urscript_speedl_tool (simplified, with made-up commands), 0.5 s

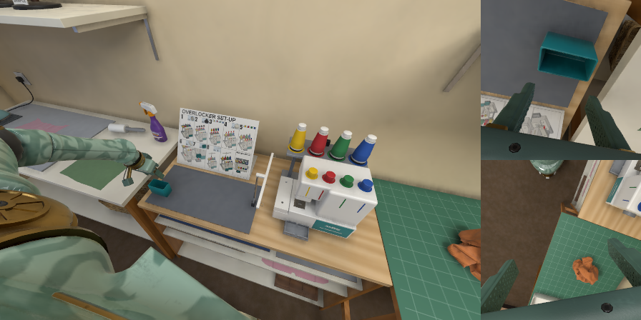R 430 72 25, 0 100 1, -27 0 96, 110. L -373 594 514, 10 94 32, -95 0 30, 63. Base. Head 30 45. Camera 731, 0 70 71, 100 0 0

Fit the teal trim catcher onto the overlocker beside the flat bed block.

right: speedl(in_tool([0.000, 0.000, 0.000, 0.00, 0.00, 0.00]), a=5)
right: rq_move(0)
left: speedl(in_tool([0.009, 0.007, 0.026, 0.00, 0.00, 0.00]), a=5)
left: rq_move(109)
set_base([0.000, 0.000, 0.000])
set_head([0.00, 0.00])
